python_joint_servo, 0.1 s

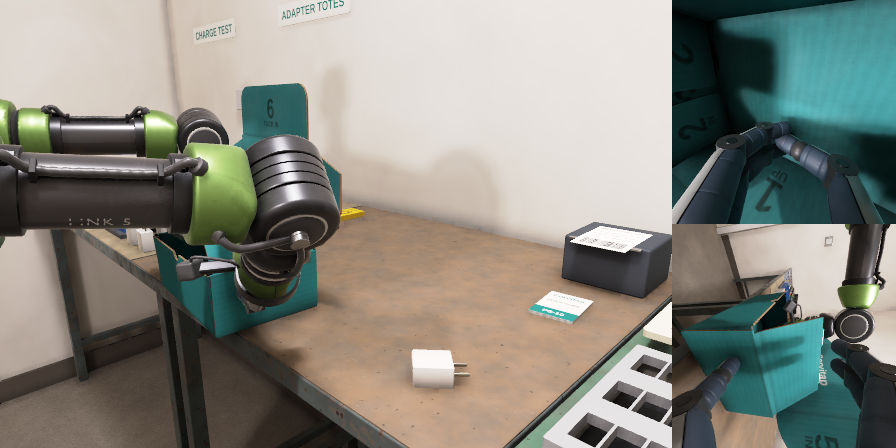R joints 22 -20 102 41 -83 -96, 386 -120 116, 38 91 -16, 3 16 99, 100, tips 0 -58 147, 12 59 147, -12 59 147. L joints -25 5 82 -13 -80 -72, 484 -12 18, 7 -51 -86, 23 84 -49, 0, tips 0 0 139, 12 -1 143, -12 1 144. Torso joints 747. Base. Camera 49 -602 299, 71 66 -26, 67 -74 -3
right.servo_j([0.386, -0.348, 1.786, 0.720, -1.444, -1.679])
right.gripper.move(0.100)
right.move_thumb(0.000, -0.058, 0.147)
right.move_index(0.012, 0.059, 0.147)
right.move_middle(-0.012, 0.059, 0.147)
left.servo_j([-0.445, 0.094, 1.424, -0.225, -1.399, -1.251])
left.gripper.move(0.000)
left.move_thumb(0.000, 0.000, 0.139)
left.move_index(0.012, -0.001, 0.143)
left.move_middle(-0.012, 0.001, 0.144)
torso.move(0.747)
base.move(0.000, 0.000, 0.000)

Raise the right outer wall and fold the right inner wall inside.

right.servo_j([0.304, -0.364, 1.840, 0.600, -1.401, -1.586])
right.gripper.move(0.063)
right.move_thumb(0.000, -0.034, 0.146)
right.move_index(0.012, 0.039, 0.148)
right.move_middle(-0.012, 0.040, 0.148)
left.servo_j([-0.447, 0.092, 1.412, -0.230, -1.389, -1.246])
left.move_thumb(0.000, -0.016, 0.129)
left.move_index(0.012, 0.016, 0.135)
left.move_middle(-0.012, 0.017, 0.135)
